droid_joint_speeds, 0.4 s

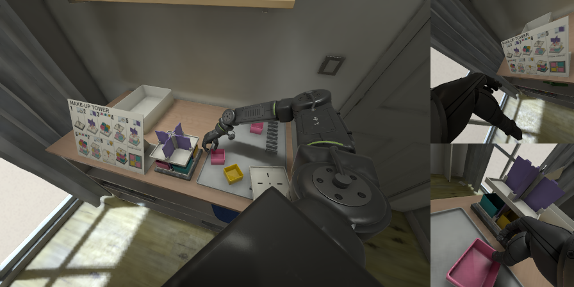R joints 78 66 -108 87 128 -38 -58, 487 -310 75, -11 9 -99, 59 81 0, 21, tips 13 22 105, 20 56 106, 5 55 105, -9 34 55, -18 33 50. L joints -24 127 29 118 89 -50 57, 504 264 368, 0 0 -100, -100 0 0, 81, tips 13 10 103, 18 -89 104, 3 -90 105, -11 -90 102, -24 -88 86. Torso joints 818. Base. Head -38 49. Camera 115 -48 645, 52 -40 -76, -61 -79 0

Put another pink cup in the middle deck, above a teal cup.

[-0.17, -0.08, 0.06, -0.13, 0.08, 0.05, -0.14, 0.74, 0.000, 0.000, 0.000, 0.000, 0.000, 0.000, 0.000, 0.000, 0.000, 0.000, 0.000, 0.000, 0.000, 0.000, 0.000, 0.00, 0.00, 0.00, 0.00, 0.00, 0.00, 0.00, 0.00, 0.000, 0.000, 0.000, 0.000, 0.000, 0.000, 0.000, 0.000, 0.000, 0.000, 0.000, 0.000, 0.000, 0.000, 0.000, 0.000, 0.000, 0.000, 0.000, 0.00, 0.00]
